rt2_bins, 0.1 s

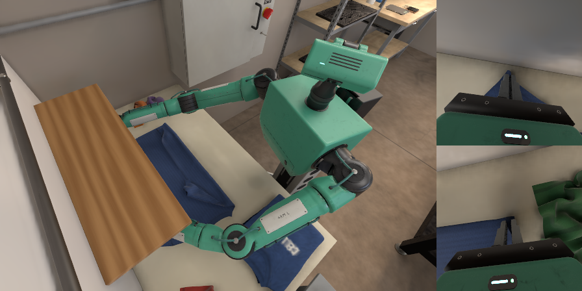R 843 -437 797, 39 11 -91, 27 -96 0, 10. L 830 63 798, 49 13 -86, 26 -96 1, 3. Base. Camera 598 348 1776, -27 -52 -81, -92 39 5

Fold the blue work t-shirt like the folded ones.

0 129 128 129 129 127 128 240 128 128 128 128 128 128 254 128 128 128
